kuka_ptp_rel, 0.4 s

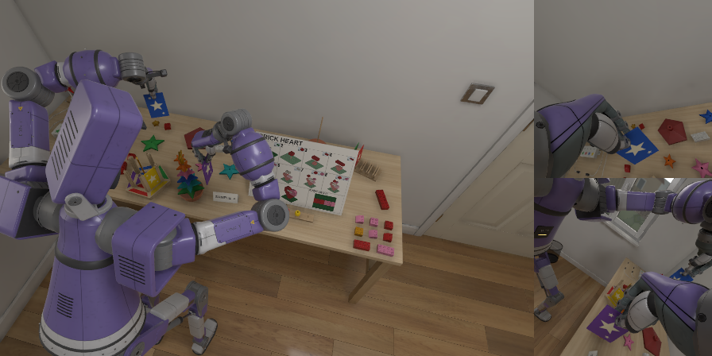R joints 91 46 -38 109 111 -94 -35, 417 -124 1103, -1 7 -100, -13 99 8, 0, tips 15 39 124, 24 52 126, 7 53 125, -10 43 55. L joints 151 31 -105 95 79 -96 94, 566 147 1188, 5 4 -100, -81 -58 -6, 0, tips 14 -40 124, 23 -53 125, 6 -54 125, -10 -43 56. Torso joints 431. Base. Camera -143 -542 1909, 56 19 -80, 35 -94 2

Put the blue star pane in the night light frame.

R: PTP_REL {A1 0.09, A2 -0.15, A3 -0.10, A4 -0.04, A5 -0.09, A6 0.00, A7 0.10}
R: GRIP(0.4)
L: PTP_REL {A1 -0.02, A2 0.14, A3 -0.02, A4 0.02, A5 -0.03, A6 0.07, A7 -0.08}
SET_base({forward -26.1, left 46.7, turn_left 0.76})
